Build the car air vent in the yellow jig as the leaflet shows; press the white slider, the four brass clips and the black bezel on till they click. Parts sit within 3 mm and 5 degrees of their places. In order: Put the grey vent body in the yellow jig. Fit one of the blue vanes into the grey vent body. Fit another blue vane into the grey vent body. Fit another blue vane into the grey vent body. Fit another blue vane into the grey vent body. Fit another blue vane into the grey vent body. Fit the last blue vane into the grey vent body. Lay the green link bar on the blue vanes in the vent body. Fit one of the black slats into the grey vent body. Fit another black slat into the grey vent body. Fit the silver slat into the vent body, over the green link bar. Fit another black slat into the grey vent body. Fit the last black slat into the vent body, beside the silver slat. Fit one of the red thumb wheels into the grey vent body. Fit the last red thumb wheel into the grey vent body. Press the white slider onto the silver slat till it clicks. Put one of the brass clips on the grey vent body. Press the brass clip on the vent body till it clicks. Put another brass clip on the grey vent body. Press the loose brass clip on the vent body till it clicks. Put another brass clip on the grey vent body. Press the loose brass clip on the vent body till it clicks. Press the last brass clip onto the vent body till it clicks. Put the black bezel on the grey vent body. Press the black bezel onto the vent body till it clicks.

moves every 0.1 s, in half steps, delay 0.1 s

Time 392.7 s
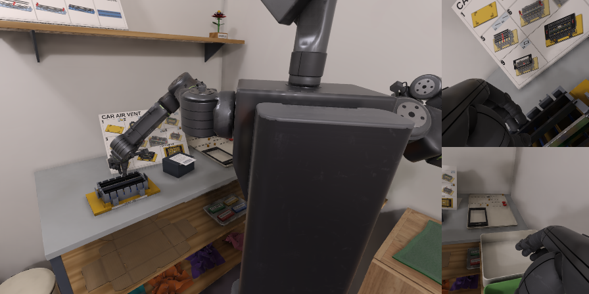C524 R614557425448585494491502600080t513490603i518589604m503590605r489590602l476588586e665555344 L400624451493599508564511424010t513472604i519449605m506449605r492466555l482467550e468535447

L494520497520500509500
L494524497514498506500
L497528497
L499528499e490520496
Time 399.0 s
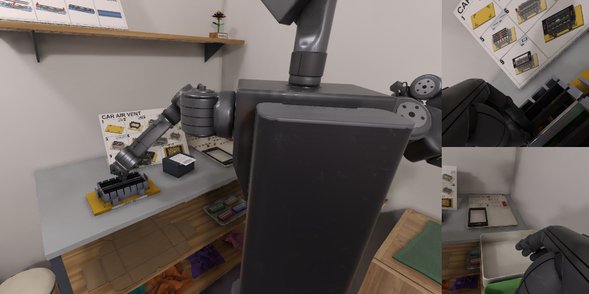C524 R614557425448585494491502600080t513490603i518589604m503590605r489590602l476588586e665555343 L399631452482597513561522424002t513470606i520455606m505455606r492466553l482466548e470545447

Lt500504500i500495500m500495500r500500501l500500501
Lt500502499m500496500r500500502
hold
Lt500500499l500500501
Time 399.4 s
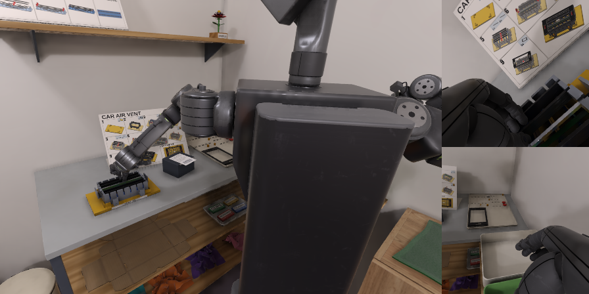C524 R614557425448585494491502600080t513490603i518589604m503590605r489590602l476588586e665555343 L399631452482597513561522424010t513473605i520450606m505450606r492466554l482466549e470545447

Lr500501501
Li499500500
Ll501501501
hold
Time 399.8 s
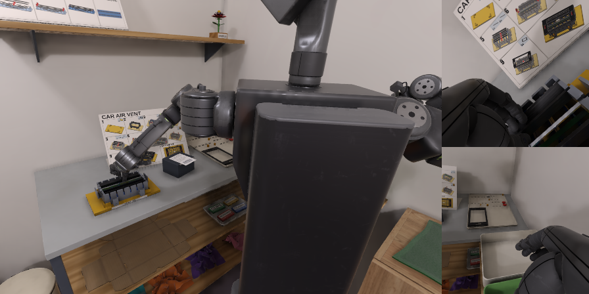C524 R614557425448585494491502600080t513490603i518589604m503590605r489590602l476588586e665555343 L399631452482597513561522424011t513472604i520449606m505449606r492466555l482466549e470545447

L501490499499500499500
L501474499497500494500
L503462500495500489500
L503462500492500480500e480438499
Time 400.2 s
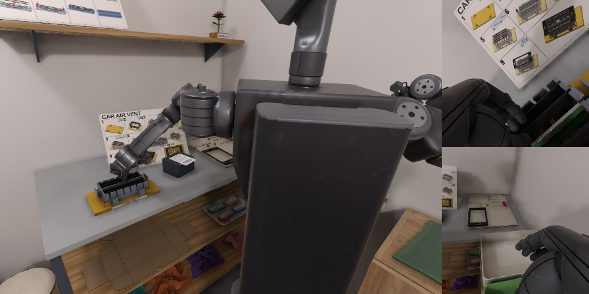C524 R613557425448585494491502600080t513490603i518589604m503590605r489590602l476588586e665555343 L399629452483598513561521424011t513472604i520449606m505449606r492467555l482467550e471544448

L501470499492500480500
L501482499495500486500
hold
hold
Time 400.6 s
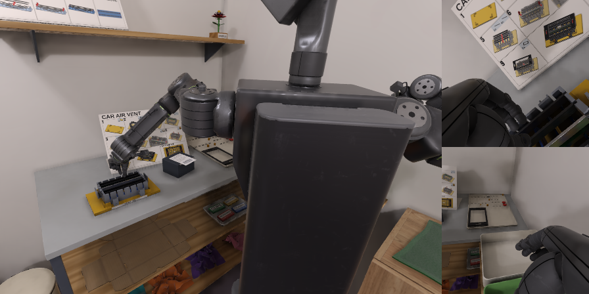C524 R614557425448585494491502600080t513490603i518589604m503590605r489590602l476588586e665555343 L400624452492599509563512423011t513473604i520449606m505449606r492467555l482467550e468535447

hold
hold
Lt500501500i500498500m500501499
Lt500509502i500489502m499507493
Lt499522502i498475502m499515479
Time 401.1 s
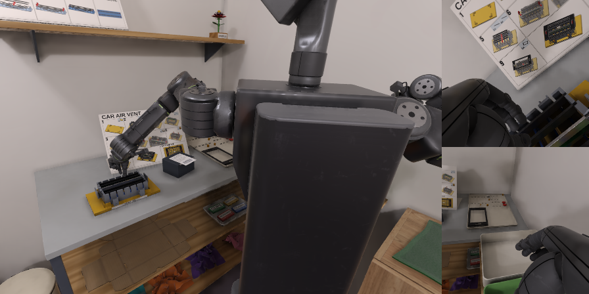C524 R614557425448585494491502600080t513490603i518589604m503590605r489590602l476588586e665555344 L400624452493599508563510423011t513473604i520449606m505449606r492467555l482467550e467534447

Lt500532500i497468499m500513467
Lt500530497i494473496m501506467
Lm501501480
Li496494498m500500491
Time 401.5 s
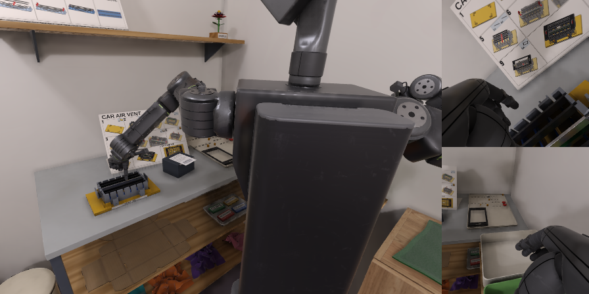C524 R614557425448585494491502600080t513490603i518589604m503590605r489590602l476588586e665555343 L400624452493599508563510423048t512502606i517417606m505464573r492467555l482467550e467534447

Lm500500496
hold
Lt501497501i500501500
L504484496t500488501i500506501m500500499
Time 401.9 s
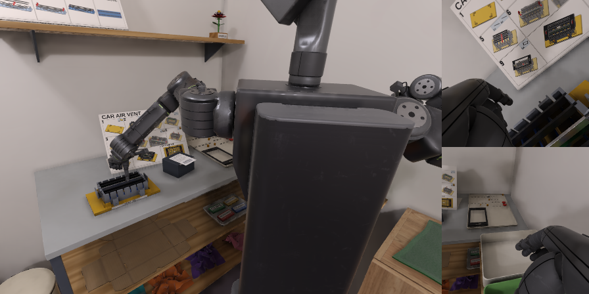C524 R614557425448585494491502600080t513490603i518589604m503590605r489590602l476588586e665555343 L400624452493599508563511423060t512510603i513411604m505464563r492467555l482467550e467534447

L512464492t500483501i500511501
L516446491496500507500i500515501
L517436492490500518500t500488500i500514500e559462510
L514434495487498529500t500493500i500512500e580472512
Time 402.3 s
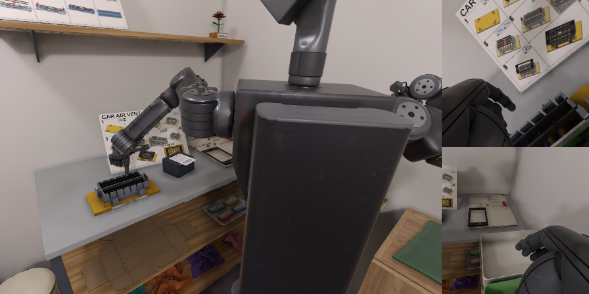C524 R613557425448585494491502600080t513490603i518589604m503590605r489590602l476588586e665555343 L402618451491599507563511423037t513494604i513425605m505464562r492467555l482467550e470531448

L513436496485498536500t500494500i500505500e593486511
L513452496492502535500i500502500
L513472493501506533500t501487499i501511499m500500499r500499499l500500499
L510490493506506524500t500499500i500502500m500499500r500499500l500499500
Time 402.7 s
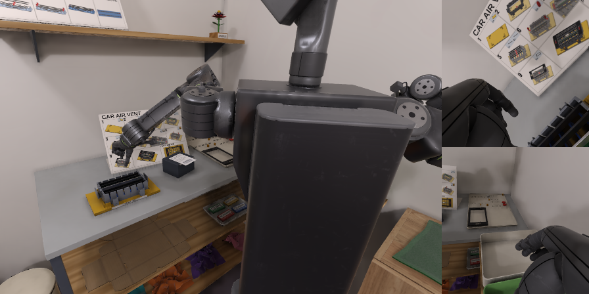C524 R614557425448585494491502600080t513490603i518589604m503590605r489590602l476588586e665555344 L404608450472596501560518422027t512487604i513433605m505464562r492467555l482467550e484528450

L503498494m500500501l500499500
Lm500500501r500500501l500500501
hold
Ll500501500
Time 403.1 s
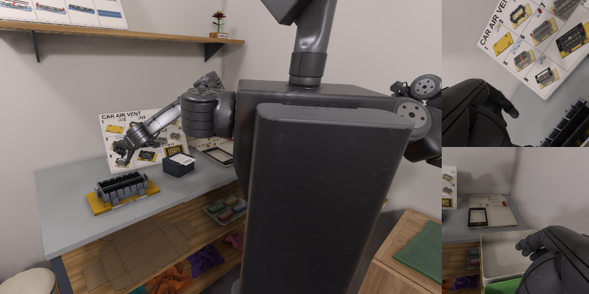C524 R614557425448585494491502600080t513490603i518589604m503590605r489590602l476588586e665556344 L405607450464593504557525421024t512486604i513435605m505463563r492466556l482467550e490533450

hold
B501500499
B505502492
B512505481
B521508469
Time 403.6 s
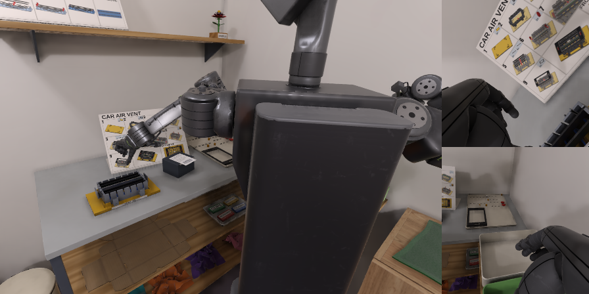C524 R615557425448585495493502600080t513490603i518589604m503590605r489590602l476588586e665556343 L406607453464593505555525421025t512487604i513435605m505463563r492466556l482468550e490533451

B529511458
B535513448
B540515439
B545516433
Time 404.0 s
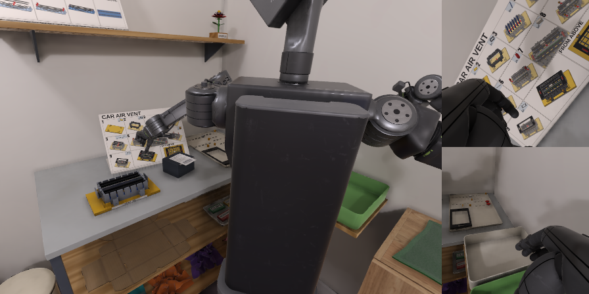C524 R620557428448585502507502600080t513490603i518589604m503590605r489590602l476588586e660555340 L418607485465593509544525414025t512487604i513435605m505463563r492466556l482468550e500533469

B548517428
B550517424
B551517423
B551517424
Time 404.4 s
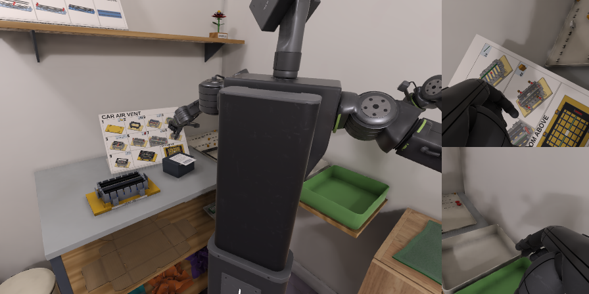C524 R631557430450585514529502596080t513490603i518589604m503590605r489590602l476588586e650555336 L446607531468593517523525406025t512487604i513435605m505463563r492466556l482468550e522533496

B549517427
B546516432
B541514439
B535513447
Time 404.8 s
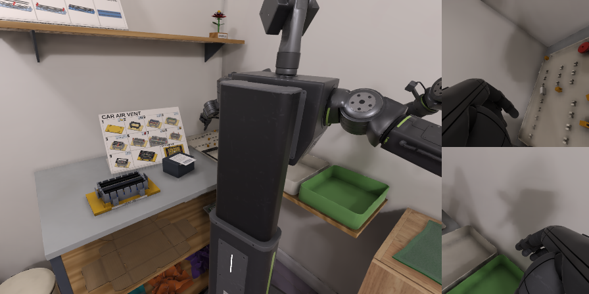C524 R643557430454585525551502586080t513490603i518589604m503590605r489590602l476588586e638556334 L487608572473593524501525403025t512487604i513435605m505463563r492466556l482468550e557533522

B528511457
B521508467
B514505479
B506503491
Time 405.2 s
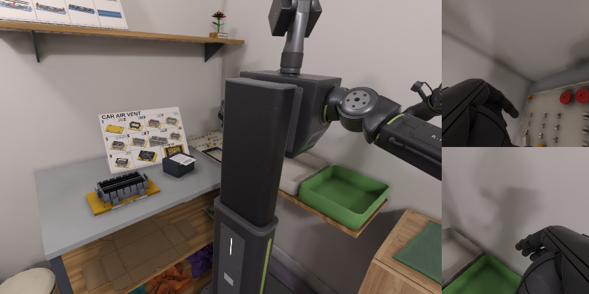C524 R648557429457585530560502580080t513490603i518589604m503590605r489590602l476588586e633556333 L508607586476593526490525404025t512487604i513435605m505463563r492466556l482468550e572533530

hold
hold
hold
hold
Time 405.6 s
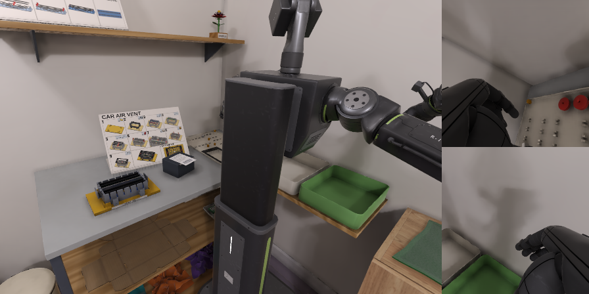C524 R648557428457585530560502580080t513490603i518589604m503590605r489590602l476588586e632556334 L508607586476593527490525404025t512487604i513435605m505463563r492466556l482468550e572533530

hold
hold
hold
hold
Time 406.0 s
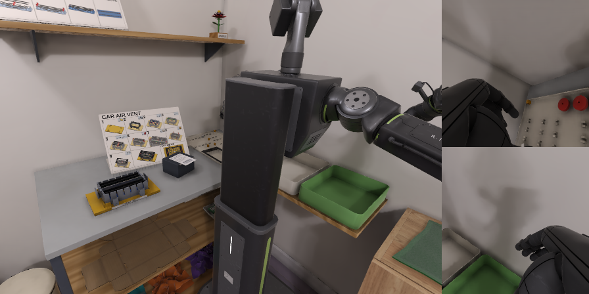C524 R648557429457585530560502580080t513490603i518589604m503590605r489590602l476588586e633555334 L509607586476593527490525404025t512487604i513435605m505463563r492466556l482468550e572533530

L498510520495496508500
L498524544489490515500
L498538568484484525500
L499546580479482530500
